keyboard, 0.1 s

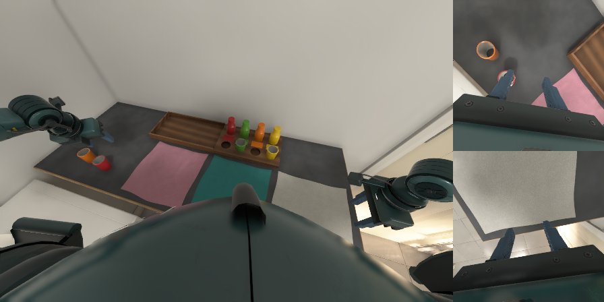R 383 455 132, 2 100 1, 29 -2 96, 56. L -451 401 362, -13 90 41, 95 -1 33, 56. Base. Head 6 52. Camera 531, 0 78 62, 100 0 0

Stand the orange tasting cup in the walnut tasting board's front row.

L> a19 f1 s2 q1
